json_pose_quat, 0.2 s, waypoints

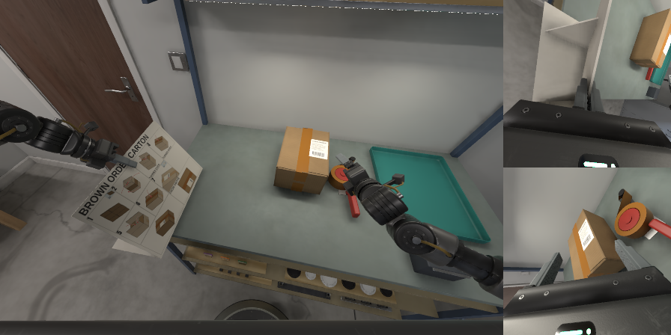R 557 -327 1072, 92 -1 -40, -33 -60 -73, 99. L 562 404 1089, 25 -52 -82, -15 -85 50, 3. Base. Head 0 49. Camera 129 1 1578, 65 0 -76, 0 -100 0
{"right": {"position": [0.557, -0.327, 1.072], "rotation": [0.240, -0.746, 0.378, -0.493], "gripper": 0.099}, "left": {"position": [0.562, 0.404, 1.089], "rotation": [0.266, 0.953, -0.040, 0.141], "gripper": 0.003}, "base": [0.000, 0.000, 0.000], "head": [-0.001, 0.861]}

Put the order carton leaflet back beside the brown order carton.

{"right": {"position": [0.557, -0.328, 1.073]}, "left": {"position": [0.561, 0.404, 1.115], "rotation": [0.269, 0.952, -0.041, 0.143], "gripper": 0.000}}
